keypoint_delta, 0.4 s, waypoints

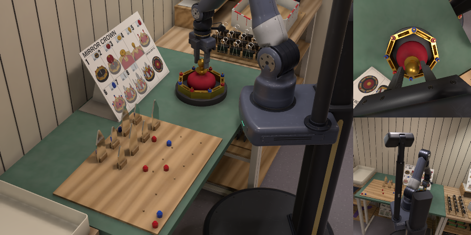R 95 977 1728, 0 100 0, 63 -1 -78, 46. Base. Camera 1119, 0 59 81, 100 1 0

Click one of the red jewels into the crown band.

R497476495 B500500500
